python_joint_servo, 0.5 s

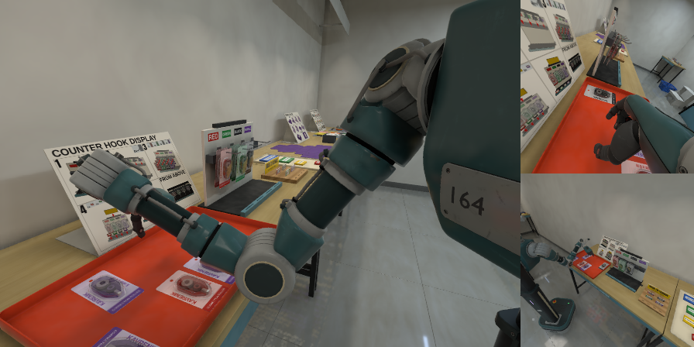R joints 30 6 17 88 -55 -115 95, 482 -441 96, 11 -27 -96, -69 -71 12, 33, tips 15 14 124, 15 80 125, 6 44 74, -10 40 66, -21 39 59. Torso joints 714. Base. Camera 327 156 400, -16 -94 -28, -99 17 2
arm.servo_j([0.524, 0.111, 0.293, 1.544, -0.965, -2.004, 1.652])
arm.gripper.move(0.033)
arm.move_thumb(0.015, 0.014, 0.124)
arm.move_index(0.015, 0.080, 0.125)
arm.move_middle(0.006, 0.044, 0.074)
arm.move_ring(-0.010, 0.040, 0.066)
arm.move_little(-0.021, 0.039, 0.059)
torso.move(0.714)
base.move(0.000, 0.000, 0.000)

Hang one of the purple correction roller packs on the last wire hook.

arm.servo_j([0.761, -0.031, 0.341, 1.178, -0.971, -2.012, 1.644])
torso.move(0.713)
